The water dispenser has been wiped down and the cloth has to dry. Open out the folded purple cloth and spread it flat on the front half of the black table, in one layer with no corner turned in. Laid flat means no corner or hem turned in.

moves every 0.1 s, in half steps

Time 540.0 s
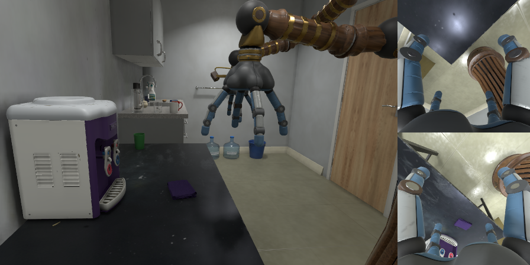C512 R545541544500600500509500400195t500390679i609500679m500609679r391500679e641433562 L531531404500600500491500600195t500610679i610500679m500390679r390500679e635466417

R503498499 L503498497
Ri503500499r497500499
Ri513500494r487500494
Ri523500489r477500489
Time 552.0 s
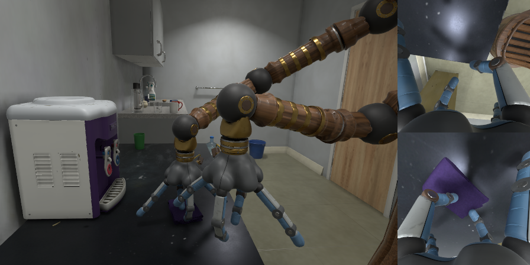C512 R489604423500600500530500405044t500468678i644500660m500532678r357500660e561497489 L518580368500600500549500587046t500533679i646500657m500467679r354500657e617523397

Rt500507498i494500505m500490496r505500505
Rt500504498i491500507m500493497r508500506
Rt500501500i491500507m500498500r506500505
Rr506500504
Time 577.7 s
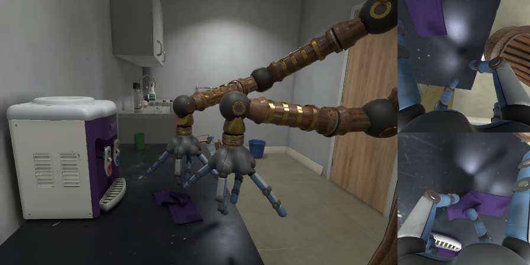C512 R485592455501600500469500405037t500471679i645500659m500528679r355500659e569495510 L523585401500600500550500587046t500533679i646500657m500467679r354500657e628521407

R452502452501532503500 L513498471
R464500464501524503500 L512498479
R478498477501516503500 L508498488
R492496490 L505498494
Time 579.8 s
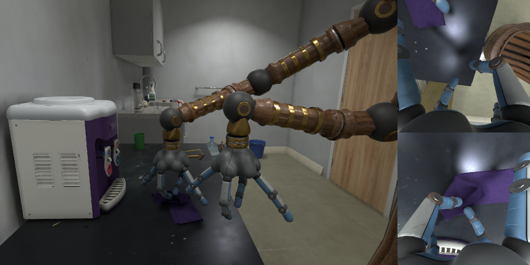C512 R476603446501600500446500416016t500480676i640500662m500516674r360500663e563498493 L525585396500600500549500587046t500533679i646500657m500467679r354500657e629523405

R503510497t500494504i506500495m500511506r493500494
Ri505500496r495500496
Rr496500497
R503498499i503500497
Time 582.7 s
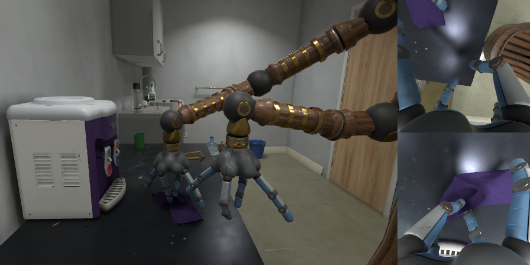C512 R476604446500600500446500416000t500491681i627500671m500508683r374500672e563499493 L525585396500600500549500587046t500533679i646500657m500467679r354500657e629523405

R504486502500498500500i492500504r505500503
R507476503500494500500i492500504r504500502
R509464504500492500500i493500504
R510458507500490500500i495500503r502500501
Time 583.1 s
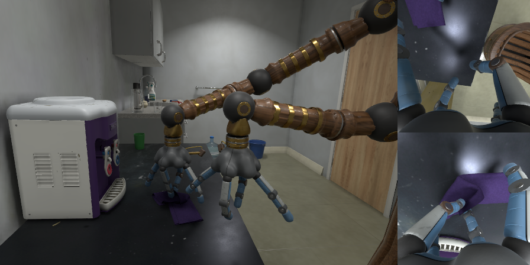C512 R477598447500600500450500413000t500491681i618500676m500508683r378500675e564497496 L525585396501600500549500587046t500533679i646500657m500467679r354500657e629523405

R510458507500490500500i496500502r503500501
R510462507500492500500
R505476502500494500500r503500501
Rr503500501
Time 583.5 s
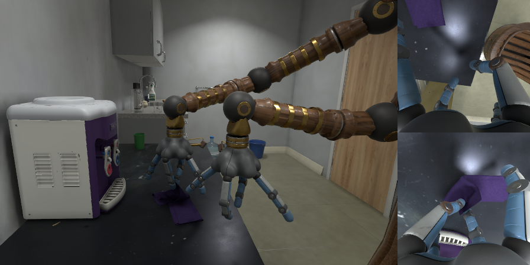C512 R478592448499600500455500411000t500491681i615500677m500508683r381500676e565495502 L525585396500600500549500587046t500533679i646500657m500467679r354500657e629523405

Rr503500501
hold
hold
R506496501
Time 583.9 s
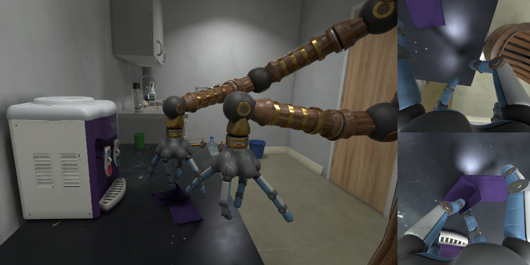C512 R478592448500600500455500411000t500491681i615500677m500508683r384500677e565495501 L525585396500600500549500587046t500533679i646500657m500467679r354500657e629523405

R515486511500490500500e502490514
R524474524500480500500
R535462540500472500500
R545460547500466500500
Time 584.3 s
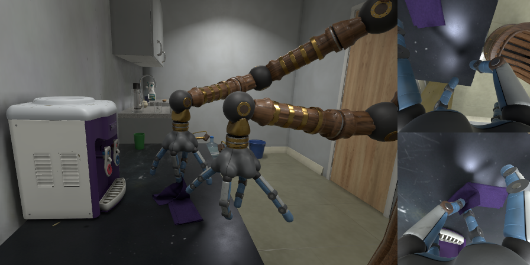C512 R484586455499600500471500404000t500491681i615500677m499507683r384500677e568493510 L525585396501600500549500587046t500533679i646500657m500467679r354500657e629523405

R549464551501464498500
R554476551501462498500 L502498501
R557492550499462497500e539488559 L496500514
R561506550499464497500 L490502531
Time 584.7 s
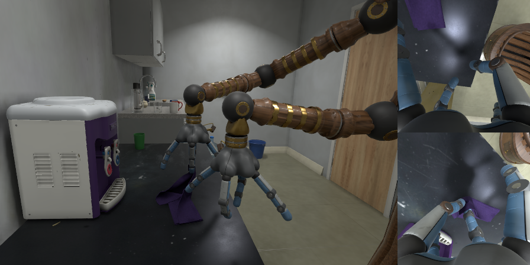C512 R496582466499600500499500400000t500491681i615500677m499508683r384500677e578491525 L524585399501600500549500587046t500533679i646500657m500467679r354500657e628523405

R561516550501466498500 L484502550e479474521
R562520548501466498500 L480502559
R563522546501468498500 L478502563
R558522542501470498500 L481502557
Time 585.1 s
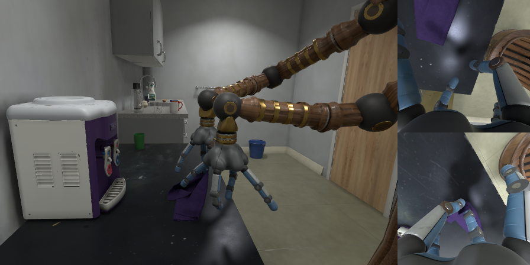C512 R509588477499600500524500403000t500491681i615500677m499508683r384500677e590491536 L519586412501600499549500587046t500533679i646500657m500467679r354500657e624517410

R535514525501482498500 L489498534
R512502508500494500500 L498498510
L501498498
hold
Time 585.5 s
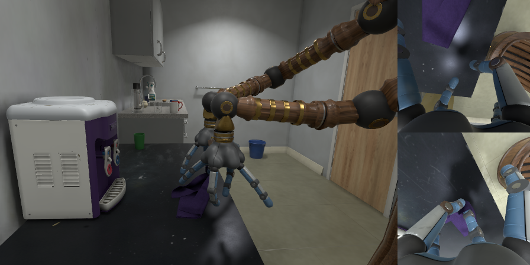C512 R512589479499600500530500405000t500491681i615500677m499508683r384500677e594491539 L518586415501600500549500587046t500533679i646500657m500467679r354500657e623516411

hold
hold
hold
hold
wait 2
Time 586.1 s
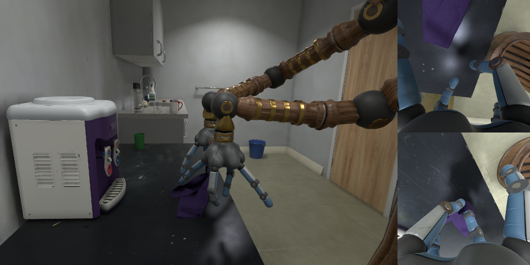C512 R512589479500600500530500405000t500491681i615500677m499508683r384500677e593491539 L518586415500600500549500587046t500533679i646500657m500467679r354500657e623516411

R502496496 L486496507500492500500m500501500
R500494496 L468494518500482500500t500496499i499500501m500506498r501500501
R498492495 L449492530500476500500t500498500i501500500m500502500r499500500
R498490495 L440492535500472500500t500495498i499500501m500506497r501500501
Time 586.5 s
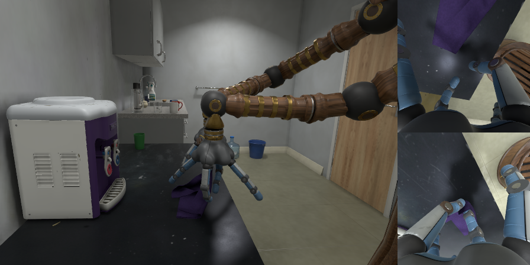C512 R512588478499600500530500405000t500491681i615500677m499508683r384500677e593491539 L510586420501600499536500593041t500530678i646500657m500470678r354500657e615510412

R501490494 L438488536501470503500t500501500i501500500m500499500r499500500
R501490494 L438488536501468503500t500501501m500499501
R501488494 L438488536501468503500
R499490493 L439488534501470503500
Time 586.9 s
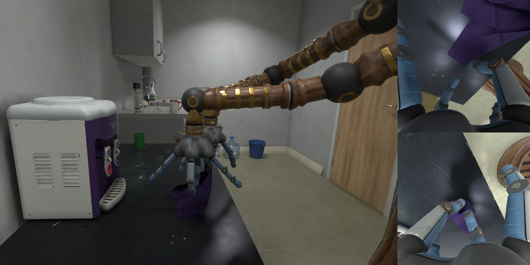C512 R511586477499600500530500405000t500491681i615500677m499508683r384500677e592490539 L495584429502600499513501599042t500531679i645500658m500470679r355500658e598497409

R501492494 L453490527501478503500
R502494496 L470492517503486503500
L490494508503492503500
hold
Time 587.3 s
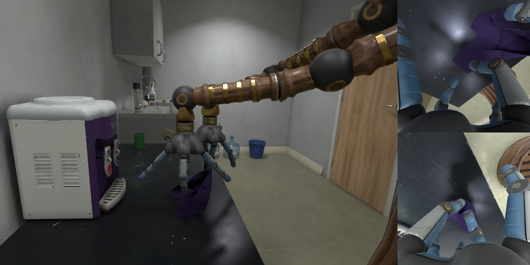C512 R511585477500600500530500405000t500491681i615500677m499508683r384500677e592490539 L489583432501600500503500600042t500531679i645500659m500469679r355500659e587490404

hold
L503498497
hold
R502504496 L503504497
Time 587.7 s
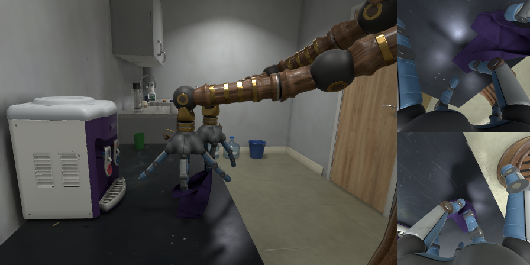C512 R511585477499600500530500405000t500491681i615500677m499508683r384500677e592490539 L489583432500600500503500600042t500531679i645500659m500469679r355500659e588490404

R502518496e493514497 L503518497e486508492
R503536499e493532497 L503534497e486526492
R503546499e495546496 L503546497e486536487
R501542498e496544494 L503544497e484534486
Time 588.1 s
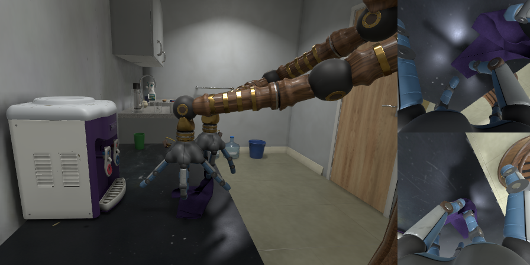C512 R511594477500600500530500405000t500491681i615500677m499508683r384500677e591496538 L489592432500600500503500600042t500531679i645500659m500469679r355500659e587496404

R501538498e495542496 L503538497e486532487
R503536499500500500500e497540497 L505534498e489534491
R503528499e496536498 L505526498e491532496
Re496524500 L503512497e493520497
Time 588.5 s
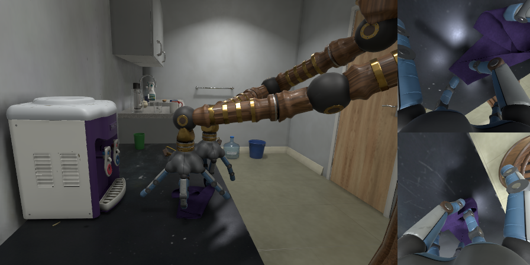C512 R511602477500600500530500405000t500491681i615500677m499508683r384500677e591504538 L489599432500600500503500600042t500531679i645500659m500469679r355500659e587504404

L503500497
hold
R503500497
hold
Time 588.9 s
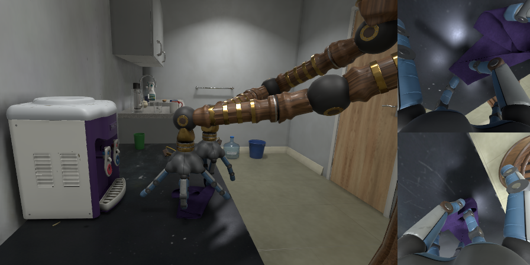C512 R511601477500600500530500405000t500491681i615500677m499508683r384500677e591505539 L489599432500600500503500600042t500531679i645500659m500469679r355500659e588506405

hold
L504504500500492500500
L508510501500484500500
L510516502500478500500
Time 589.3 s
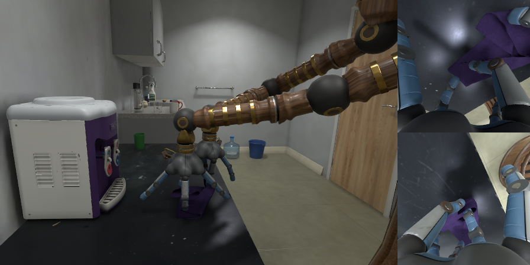C512 R511602477500600500530500405000t500491681i615500677m499508683r384500677e591505539 L489601433501600500495500600042t500531679i645500659m500469679r355500659e587506404

L510518502500474500500
L508516501502480501500
L507512499502490501500
L505510498
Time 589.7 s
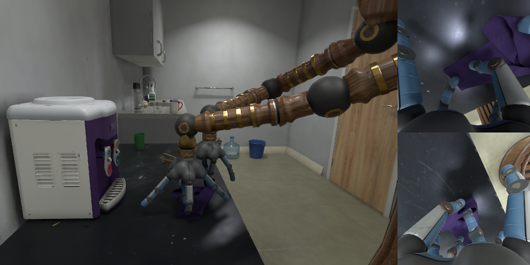C512 R511602477500600500530500405000t500491681i615500677m499508683r384500677e591505539 L490605433501600500482500598042t500531679i645500659m500469679r355500659e587507403

L503508497
L503506497
L505506498
hold
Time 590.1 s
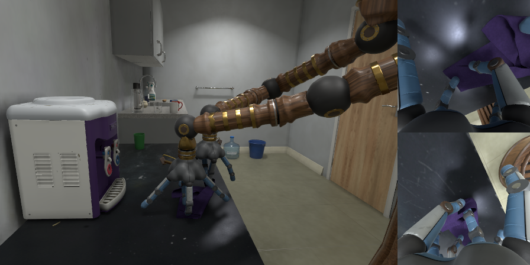C512 R511601477500600500530500405000t500491681i615500677m499508683r384500677e591505539 L490606433500600500482500598041t500531679i645500659m500470679r355500659e586507402

hold
L503496497m500499500
L506490496
L505490498
L505492498
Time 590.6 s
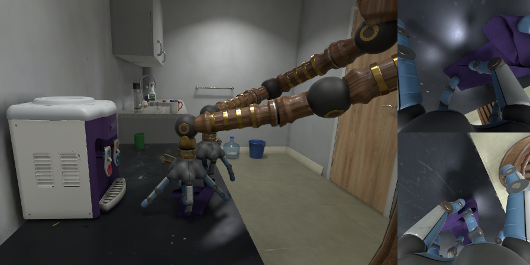C512 R511602477500600500530500405000t500491681i615500677m499508683r384500677e591505539 L490605433501600501482500598042t500531679i645500659m500469679r355500659e587507403

R503496499
hold
hold
hold
L503496497
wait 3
Lt500494499m500505500
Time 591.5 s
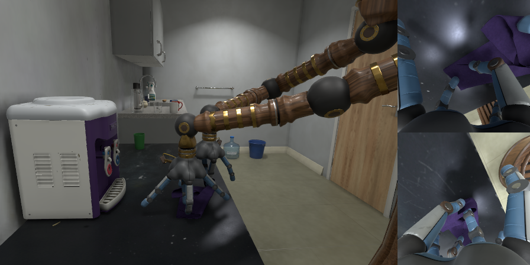C512 R511601477500600500530500405000t500491681i615500677m499508683r384500677e591505539 L490605433501600500482500598042t500531679i645500659m500469679r355500659e587507403

hold
Lt500494500
Lt500496500m500505500
Lt500496500m500505500
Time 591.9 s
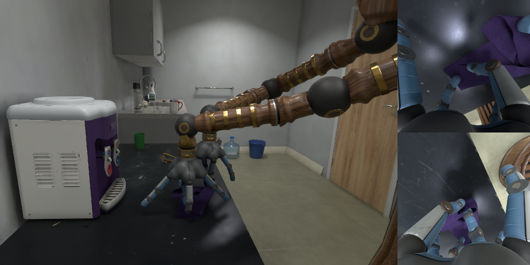C512 R511602477500600500530500405000t500491681i615500677m499508683r384500677e591505539 L490605433501600500482500598031t500524679i645500659m500474679r355500659e587507403

Lt500495500m500505500
Lt500496500m500505500
Lt500495500m500505500
Lt500495500m500505500
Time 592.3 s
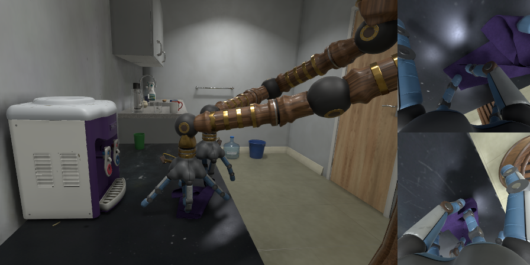C512 R511602477500600500530500405000t500491681i615500677m499508683r384500677e591505539 L490605433501600500482500598019t500519679i645500659m500480679r355500659e587507403

Lt500495500m500506500
Lt500495500m500506500
Lt500495500m500506500
Lt500495500m500506499
